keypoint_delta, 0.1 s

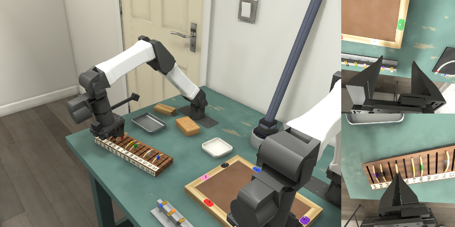R -175 590 858, 12 98 14, 79 -1 -62, 3. L 223 540 401, 0 100 4, 58 3 -81, 75. Camera 649, 0 51 86, 100 0 0

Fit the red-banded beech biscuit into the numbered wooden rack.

R500501500504499498497499504
